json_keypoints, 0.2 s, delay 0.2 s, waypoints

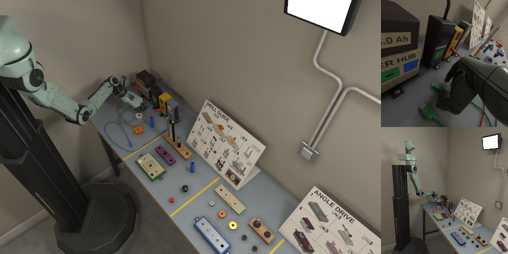R 339 487 15, 10 21 -97, 91 -42 0, 14, tips 22 33 129, 23 80 131, 8 52 89, -13 48 79. Base. Camera 741 -776 1379, -4 63 -77, 100 6 0
{"arm": {"points": [327.6, 462.2, 132.1, 323.9, 493.9, 15.2, 354.8, 479.6, 15.3], "thumb": [22.3, 33.0, 128.5], "index": [23.1, 79.9, 130.8], "middle": [7.7, 52.4, 89.4], "ring": [-13.5, 48.4, 79.4]}, "base": [0.0, 0.0, 0.000]}

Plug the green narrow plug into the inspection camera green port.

{"arm": {"points": [329.3, 465.9, 114.0, 325.5, 498.1, -2.8, 356.7, 483.7, -2.7], "thumb": [21.8, 33.1, 128.5], "index": [23.8, 79.8, 130.7], "middle": [7.5, 52.1, 89.2], "ring": [-13.5, 48.6, 79.0]}, "base": [-0.5, 0.0, 0.000]}
